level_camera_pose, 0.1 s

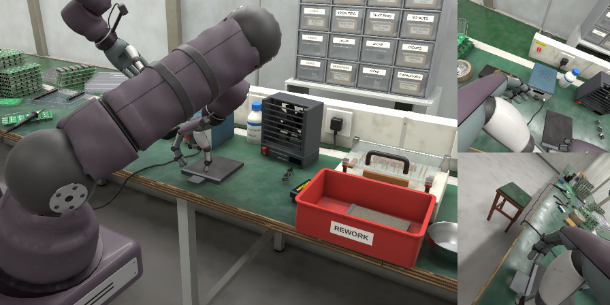R -96 519 1049, -1 100 0, -85 0 52, 58, tips 15 6 139, 24 78 141, 6 78 141, -9 32 70, -22 31 62. L -211 316 1172, 67 66 -33, -7 -38 -92, 114, tips 15 24 137, 21 -109 141, 4 -109 141, -13 -110 136, -28 -111 118. Camera 577, 0 42 91, 100 0 0
R476630512499600500415500552058t500500500i500500500m500500500r500500500l500500500 L447579543567566467493462408114t500500500i500500500m500500500r500500500l500500500

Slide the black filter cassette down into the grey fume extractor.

R476637512499600500415500552057m500501500
